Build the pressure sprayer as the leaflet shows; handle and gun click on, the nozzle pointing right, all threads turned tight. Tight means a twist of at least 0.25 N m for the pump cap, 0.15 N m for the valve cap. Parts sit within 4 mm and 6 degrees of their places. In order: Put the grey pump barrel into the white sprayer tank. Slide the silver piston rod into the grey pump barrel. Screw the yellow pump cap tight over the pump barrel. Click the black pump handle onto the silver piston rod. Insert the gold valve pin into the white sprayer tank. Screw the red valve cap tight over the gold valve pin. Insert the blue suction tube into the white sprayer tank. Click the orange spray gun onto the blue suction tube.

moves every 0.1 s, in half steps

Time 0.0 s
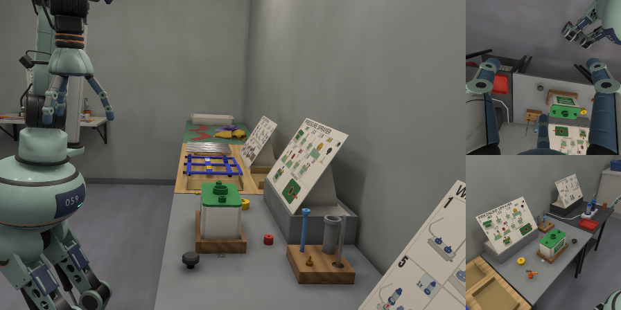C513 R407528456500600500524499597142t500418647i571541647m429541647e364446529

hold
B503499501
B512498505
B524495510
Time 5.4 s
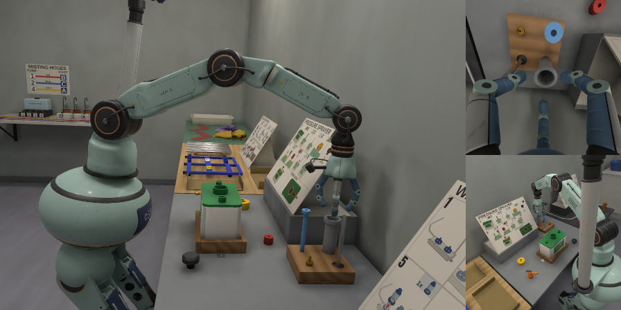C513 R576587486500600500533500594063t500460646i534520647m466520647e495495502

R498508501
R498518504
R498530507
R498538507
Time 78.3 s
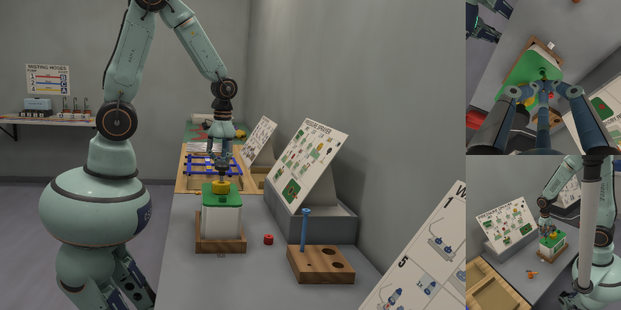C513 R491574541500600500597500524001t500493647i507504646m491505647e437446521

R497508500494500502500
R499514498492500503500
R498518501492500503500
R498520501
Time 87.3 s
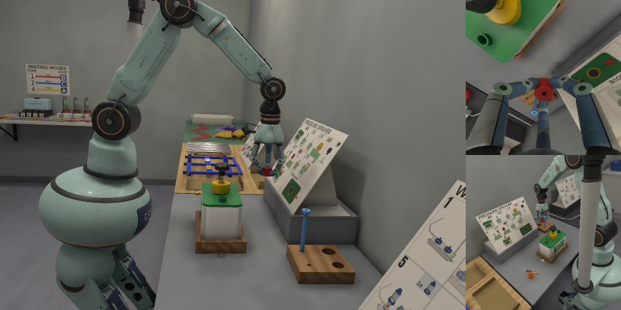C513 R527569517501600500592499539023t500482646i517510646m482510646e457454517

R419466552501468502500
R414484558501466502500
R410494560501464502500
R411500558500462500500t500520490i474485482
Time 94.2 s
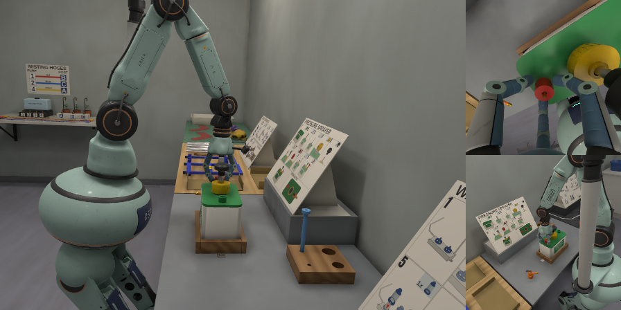C513 R491588541499600495419496441038t500473647i523513647m476514646e450451526

R500500503491478501500i502502500
R499502506490454500500
R499502506494422505500i501500500
R500500503497400510500i499499500
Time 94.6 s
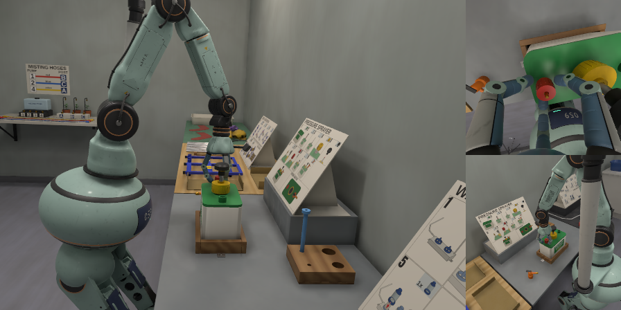C513 R491588541500599490444492417039t500473647i524514647m476513646e450451528

R500500500498394511500i499499500
R500500500498394511500
R500500500499394513500
R500500500499394513500
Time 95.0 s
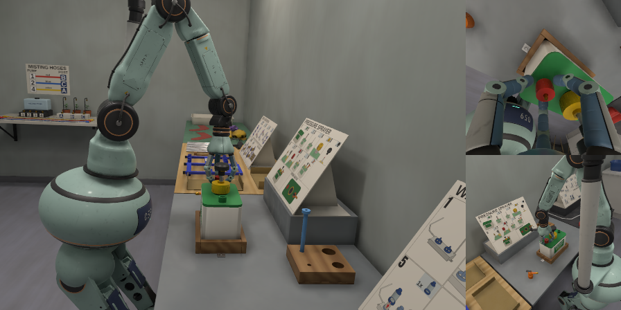C513 R491588542500599489532490406038t500473647i524513647m476513646e450451528

R500500500501394512500
R500500500501394512500
R500500500498394511500
R500500500498394511500
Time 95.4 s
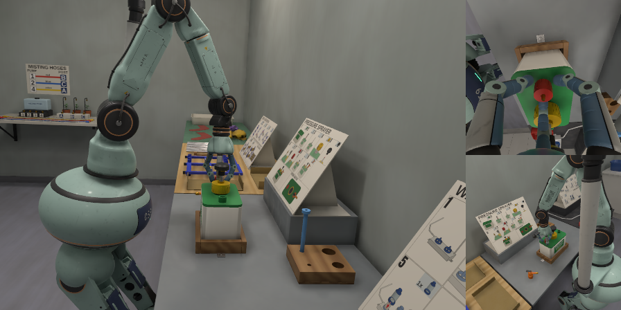C513 R491588542500599489591495459038t500473647i524513647m476513646e450451528

R500500500499394513500
R500500500499394513500
R500500500498394511500
R500500500498392511500
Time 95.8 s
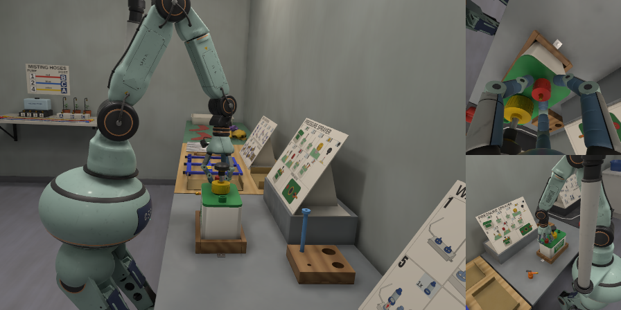C513 R491588542500599489593504537038t500473647i524513647m476513646e450451528

R500500500499392513500
R500500500499392513500
R500500500499392513500
R500500500499392513500
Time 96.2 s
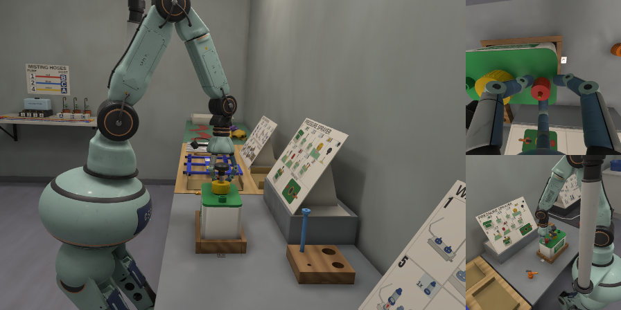C513 R491588542500599489536510593038t500473647i524513647m476513646e450451528

R500500500500392510500
R500500500500392510500
R500500500498392511500
R500500500498392511500
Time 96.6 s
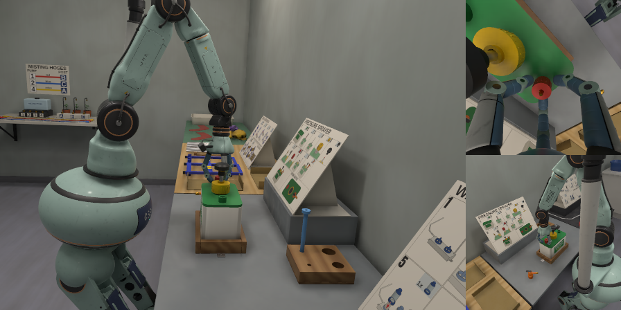C513 R491588542500599489456510589038t500473647i524513647m476513646e450451528

R500500500499394513500
R500500500499394513500
R500500500498394511500
R500500500501408509500
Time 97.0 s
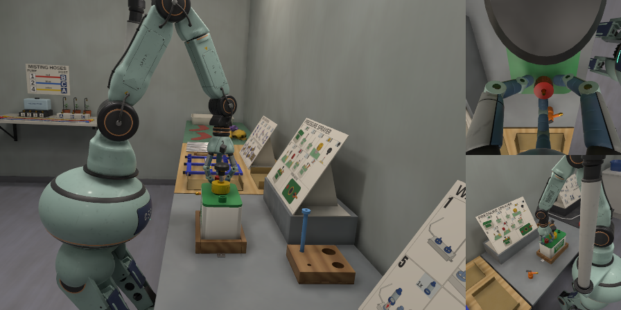C513 R491588542500599490405503532038t500473647i524513647m476513646e450451528

R500500497508438507500
R501500494508466504500
R500500497
R500500500502498499500
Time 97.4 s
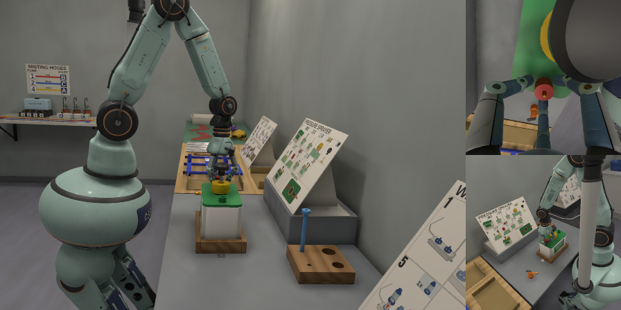C513 R491588541500600494400500510038t500473647i524513647m476513646e450451527

hold
hold
Rt500505500i496498500m504498500
hold
Rt500505500i496498500
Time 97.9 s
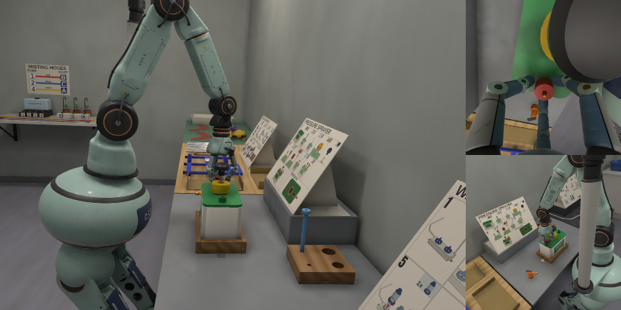C513 R491588541500600494401501510034t500475647i522513647m478513646e450451527

Rt500505500i495497500m504498500
Rt500505500i499500500
Rt500500499m503498501
Rt500499499m504498500
Rt500506498i492495497m505497498
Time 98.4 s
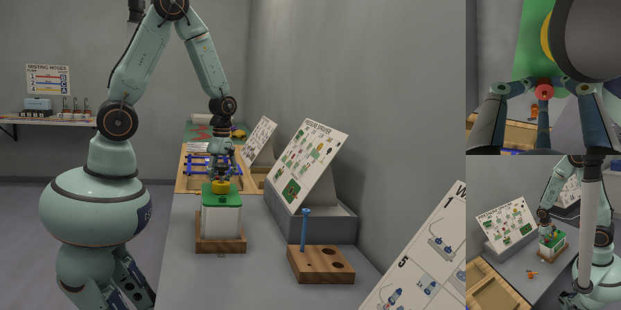C513 R491588541500600494401501510028t500478646i520512647m482510647e450451527

Rt500516494i482489491m515491491
Rt500519492i477486487m520488487
R500502500500508500500m519489488
R498502501500522500500m519490489
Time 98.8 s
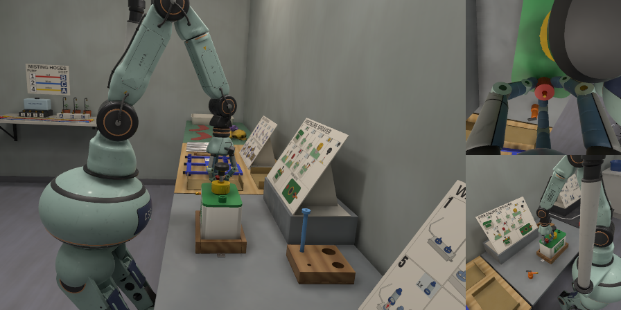C513 R491588541500600494401501512023t500481646i519511647m484509646e450451527

R500504500500548497500
R500504500501578494500
R500502500501598494500t500519490i475485485m520488487
R500502500501604494500t500522489i473484483m523487486
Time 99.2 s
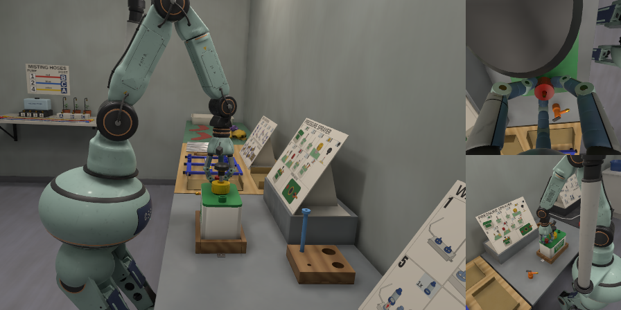C513 R491588541500600494420503560023t500481646i519511646m484509645e450451527

R498502501500606493500t500524487i470483480m525486483
R498502501500604493500
R498502501501604494500
R500502500501604494500i472482481
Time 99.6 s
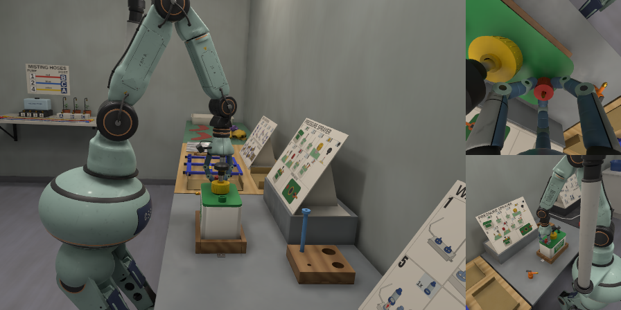C513 R491588541499600494487506599023t500481646i518511646m484508645e450451527

R500502500500604493500
R501500502500604493500
R501500502500604493500
R501500502500602493500i473482482m526488483
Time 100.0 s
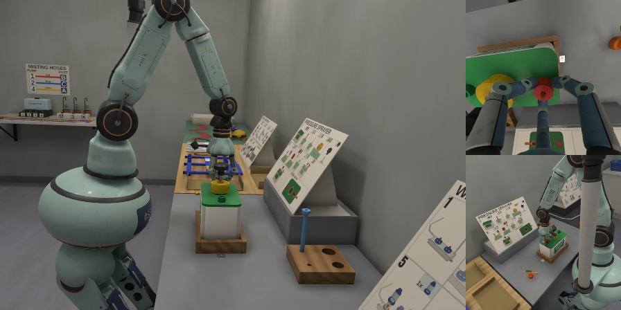C513 R491588541499600494561506579023t500481646i518511646m484508645e450451527

R501500502499604491500
R501500502499604491500
R502500503501604492500
R504500502501604492500
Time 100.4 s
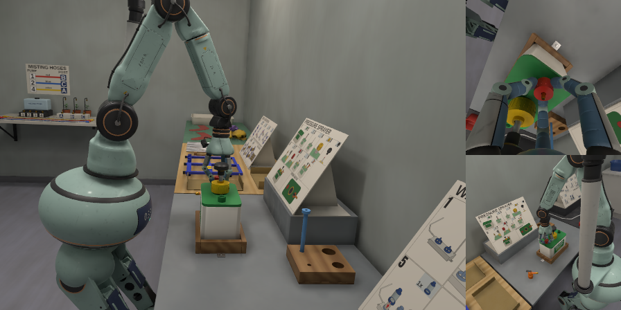C513 R490588541499600494599502513023t500481646i517511646m483509646e450451527

R504500502500604493500
R502500503500606493500
R501500502500606493500
R501500502500604493500t500524487m528488482
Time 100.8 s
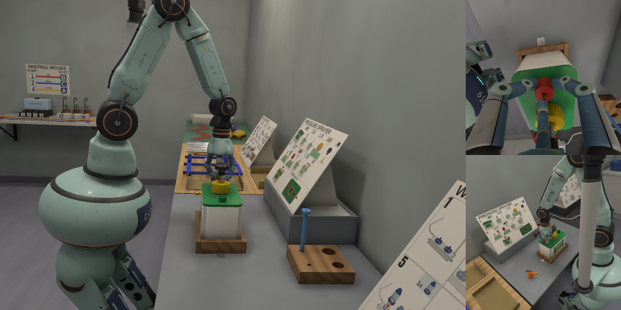C513 R490589541499600495584498447023t500482646i517512646m483509646e450451527

R503500500498604494500
R503500500498604494500
R502500499498604494500
R502500499500604493500
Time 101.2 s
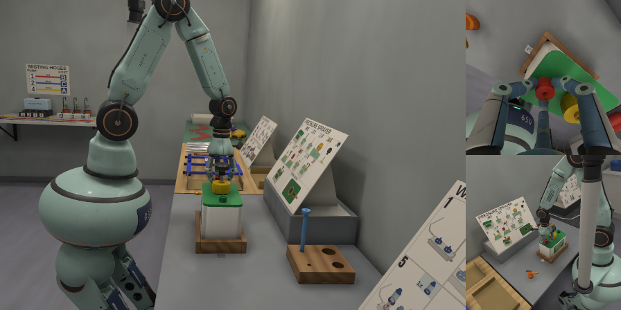C513 R491589541499600495512495401023t500482646i518512646m484510646e450451527

R502500499500606493500
R502498499498604494500
R502498499498594494500
R500498500499574496500
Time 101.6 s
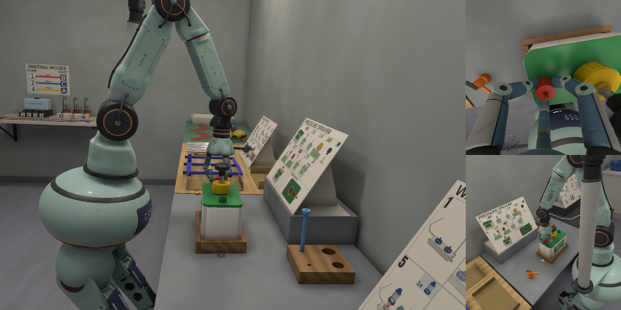C513 R491589541500600494447495416023t500483646i519512647m485511646e450451527

R500498500499548498500
R499498498499522498500
Rt500522487i471480480m525486483
hold
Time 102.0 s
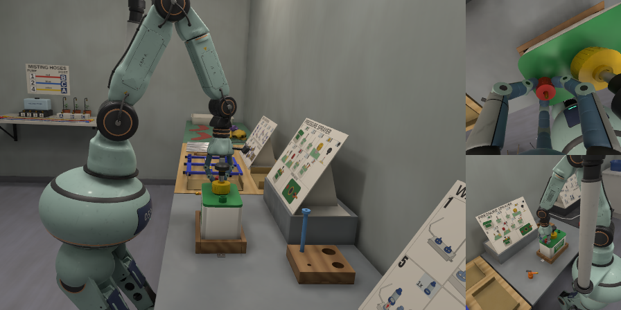C513 R491589541500600494424496435023t500483646i519512647m485511646e450451527

R500500500
Rt500512495i484490492m514493493
Rt500500501i499500500m501500500
Rt500498500i502501500m498501500
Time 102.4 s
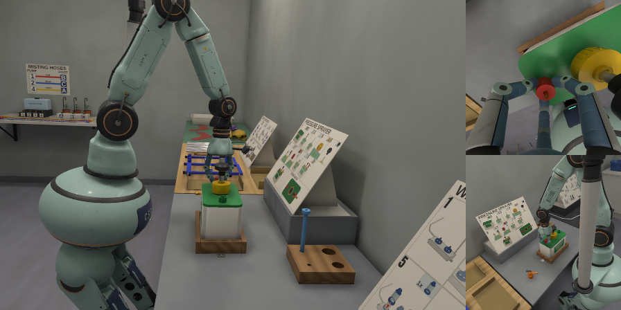C513 R491589541500600494424496435024t500482646i520512647m484511646e450451527

Rt500496500i503502500m497502500
Rt500494499i504502499m494503499
Rt500493500i504501499m494502500
Ri501500499
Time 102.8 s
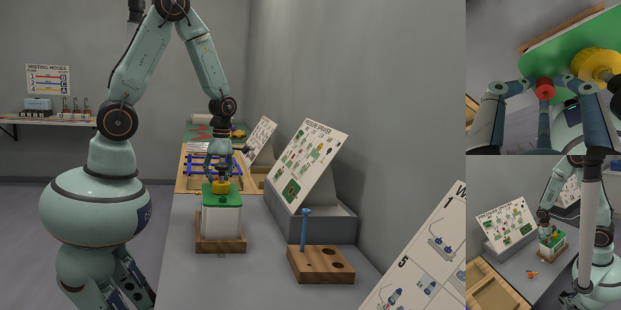C513 R491589541500600494424496435035t500475646i524514647m479514646e450451527

Ri500499500
R500498500498492501500
R500498503491478501500
R500498503491452504500
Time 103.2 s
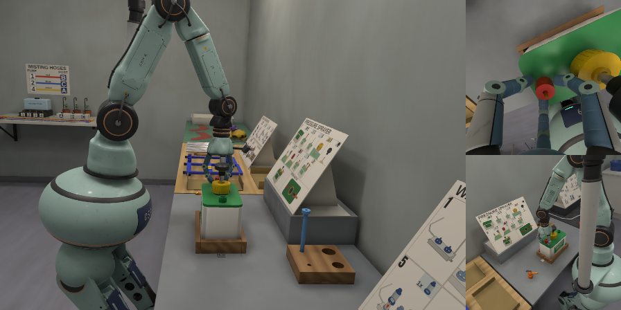C513 R491588541500600491430494429038t500473646i524514647m477514646e450451528

R500500503496422508500
R500500500500402510500
R500500500500396510500
R500500500498394511500
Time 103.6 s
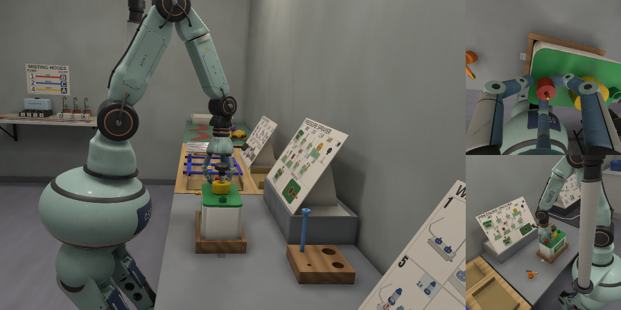C513 R491588541500599490490490401038t500473646i524514647m477514646e450451528

R500500500498394511500
R500500500499396513500
R500500500499396513500
R500500500501396512500
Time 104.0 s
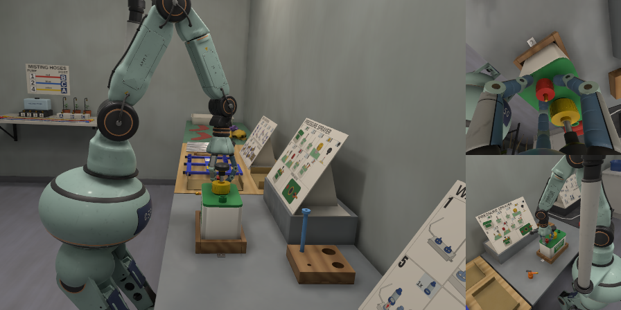C513 R491588541500599489564492424038t500473646i524514647m477514646e450451528

R500500500501394512500
R500500500498394511500
R500500500498392511500
R500500500498396511500
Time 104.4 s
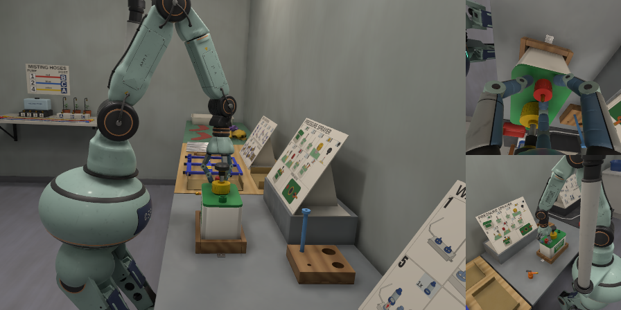C513 R491588541500599489600499494038t500473646i524514647m477514646e450451528

R500500500499396513500
R500500500499394513500
R500500500501394512500
R500500500500394510500
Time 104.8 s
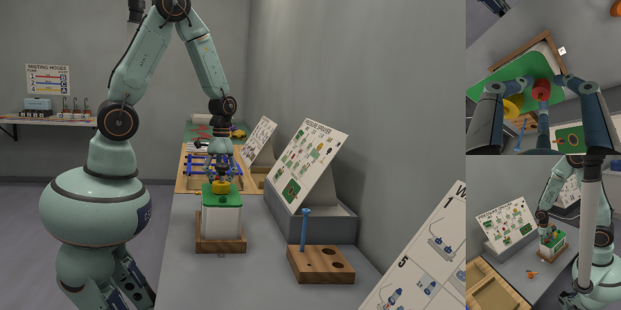C513 R491588541500599490574507567038t500473646i524514647m477514646e450451528

R500500500498396511500
R500500500498394511500
R501500502498394511500
R500500500499394513500
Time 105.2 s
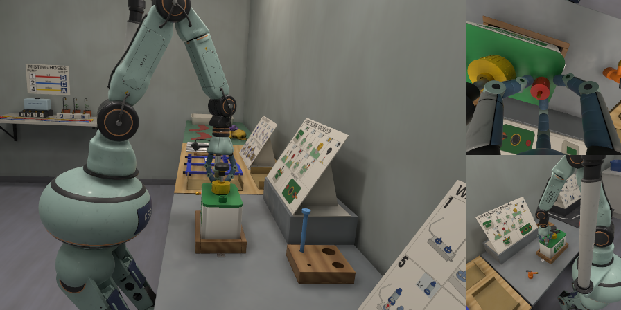C513 R491588541500599490514510598038t500473646i524514647m477514646e450451528

R500500500499394513500
R500500500498394511500
R500500500500392510500
R500500500500394510500
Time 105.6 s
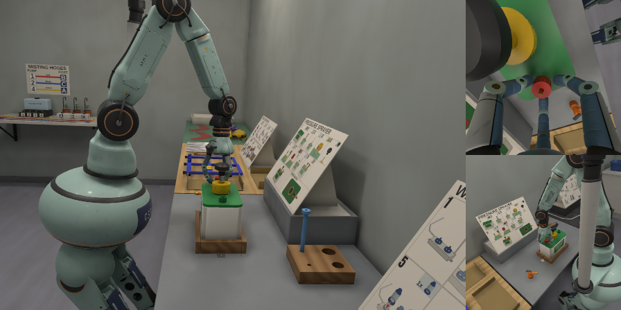C513 R491588542500599490430508571038t500473646i524514647m477514646e450451528

R500500500498394511500
R500500500498396511500
R500500500499394513500
R500500497503410510500
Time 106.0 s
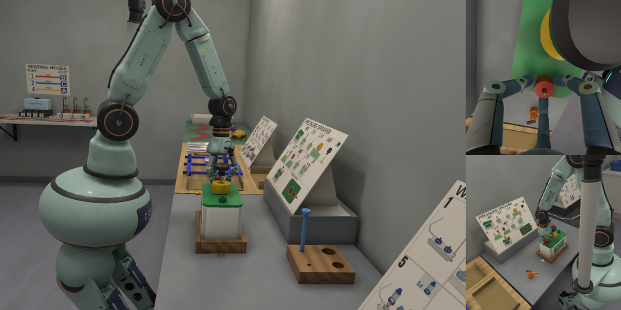C513 R491588542500599489400500500038t500473646i524514647m477514646e450451528

R500500497508438507500
R500500497508466504500
hold
R500500500502498499500
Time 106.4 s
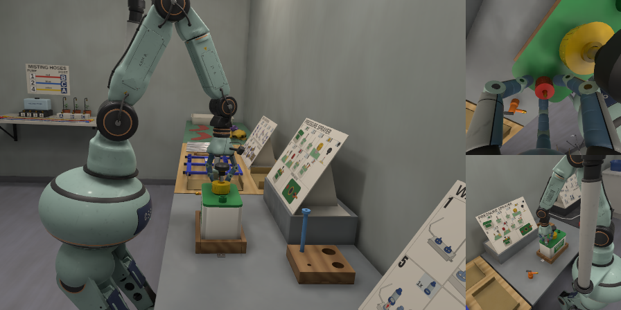C513 R491588541499600494405497470038t500473646i524514647m477514646e450451527

hold
hold
Rt500504500i495497500m503497500
hold
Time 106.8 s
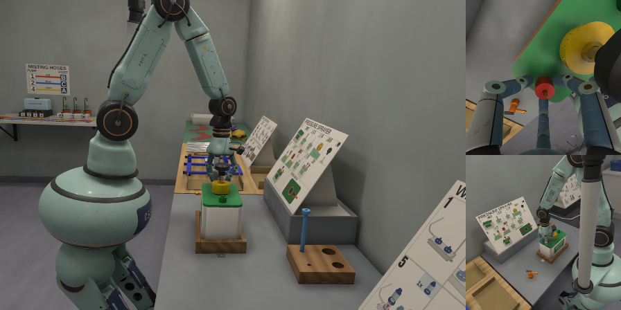C513 R491588541500600494405498470037t500473646i523513647m477514646e450451527

Rt500504500m504498500
Rt500504500i500500499m504498500
Rt500504500i500500499m504498500
Rt500504500m504498500
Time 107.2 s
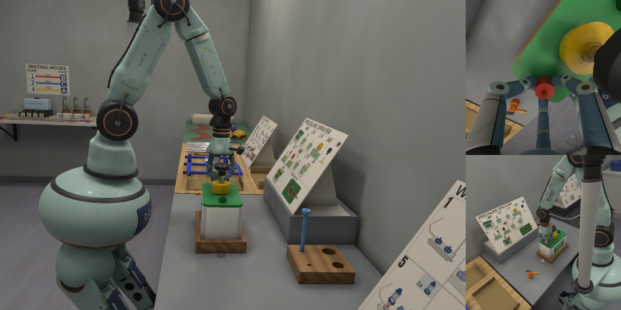C513 R491588541500600494405498470029t500479646i521512647m482511646e450451527

Rt500499500m504498500
Rt500501500m500499500
Rt500511495i485492493m513492493
Rt500521490i475485485m524486484
R500500500500508500500t500519491i477487487m523487486
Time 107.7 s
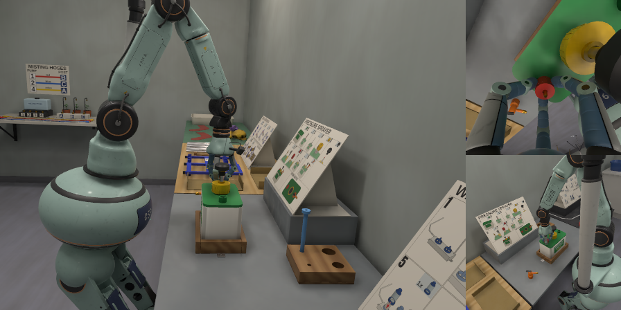C513 R491588541500600494404498470023t500481646i520511646m485508646e450451527

R500502500500522500500t500520489i474485484m525486483
R499502498500548497500t500520489
R499502498499580496500t500521489i473484483m525487483
R499502498498598494500t500523487i470482480m528485480
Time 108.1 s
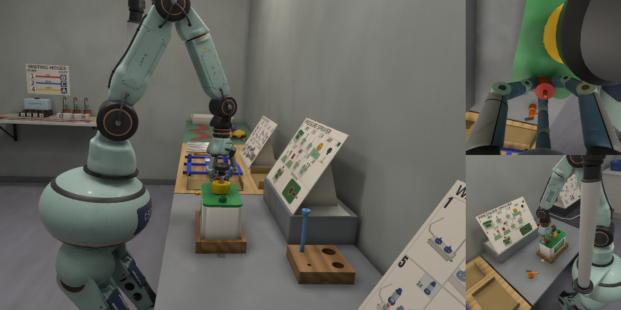C513 R491589541500600494401501515023t500481646i520511646m485508645e450451527

R499500498500604493500t500526484i467481476m531484476
R499500498500608493500t500527483i465480474m532483474
R499500498501606494500
R499500498501608494500i466479475
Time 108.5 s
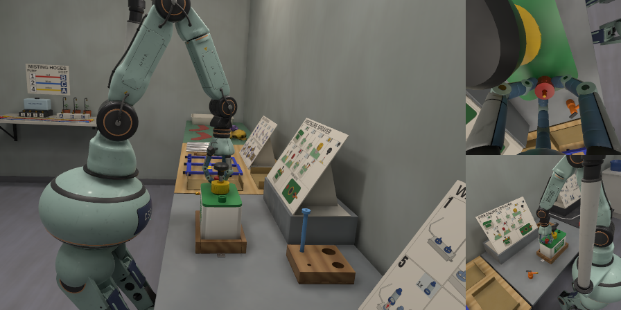C513 R491589541499600494443504582022t500482645i520511645m486508645e450451527

R500500500500606493500m531483475
R498500501500604493500
R498500501500606493500
R498500501500606493500
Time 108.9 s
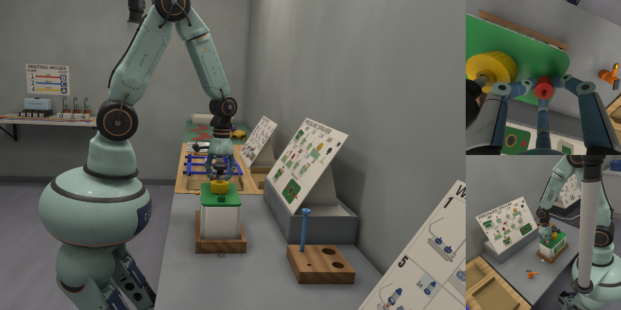C513 R491589541499600494518506598022t500481646i520511645m486508645e450451527

R498500501500608493500
R501500502500606493500
R501500502500606493500
R500500503499606491500
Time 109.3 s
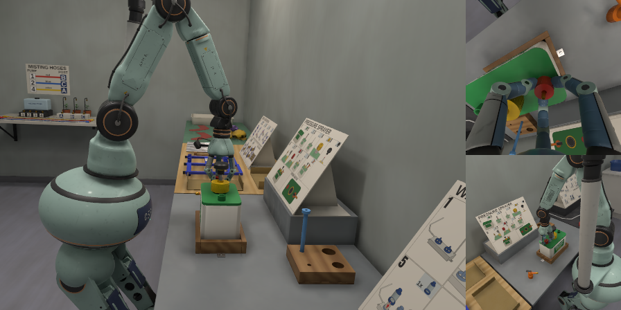C513 R491589541499600494584504555022t500481646i519511645m486508645e451451527

R498500501499606491500
R501500502500608493500
R501500502500608493500
R504500502500606493500
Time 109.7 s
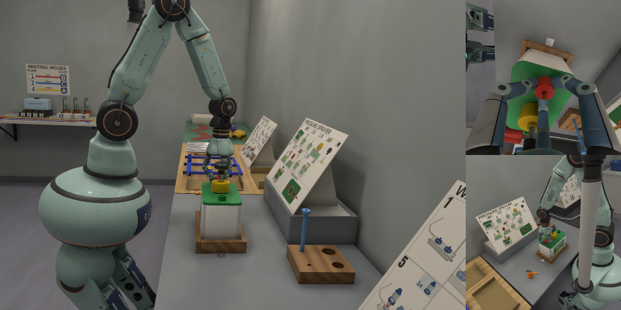C513 R490589541499600494597499477022t500482645i519512645m486508645e450451527

R502498503500604493500
R501498502498596494500
R501498502498578494500
R503498500499550496500
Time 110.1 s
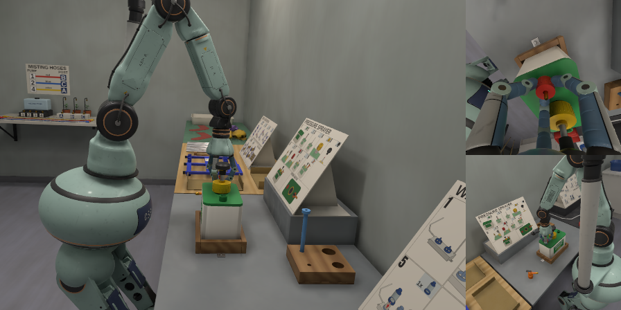C513 R490589541500600494568496426022t500482645i521510645m487510645e450451527

hold
R502500503i463483475m528479476
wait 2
Ri462484474m527478476
R504500502500502500500t500514493i478491490m515488490
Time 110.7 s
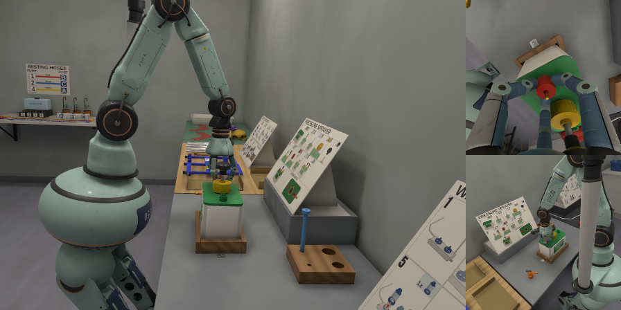C513 R490589541500600494561496421022t500483645i523509646m489511645e450451527

Rt500499500i499500500m501500500
Rt500498500i502501500m498501500
Rt500496500i503501500m497501499
Ri502501500
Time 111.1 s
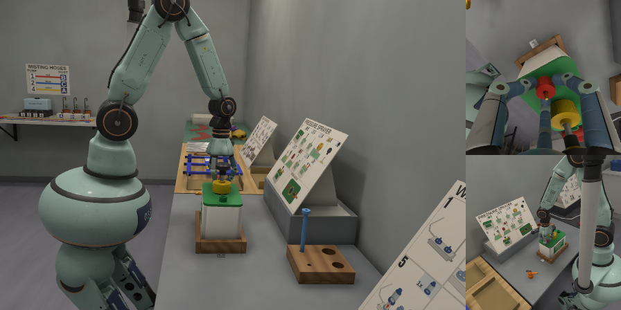C513 R490589541500600494560496420028t500480645i524510646m486513646e450451527

Rm500500499
Ri498499500
hold
hold
